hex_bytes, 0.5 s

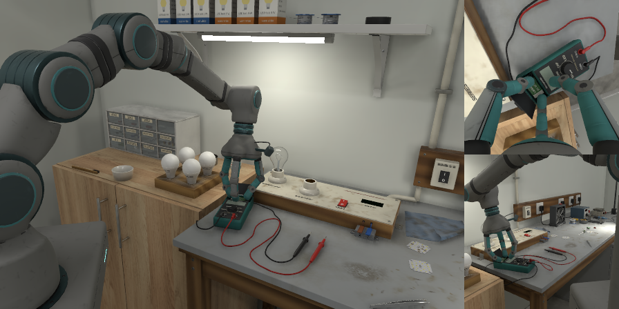R 26 449 956, -6 97 -23, -96 -12 -24, 36, tips 0 -28 179, 24 14 179, -24 15 179. Camera 498, 1 32 95, 100 -2 0

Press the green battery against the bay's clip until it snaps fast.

7F77FE802800800800E8A8008527DD7947CB7CA86C7C07CD
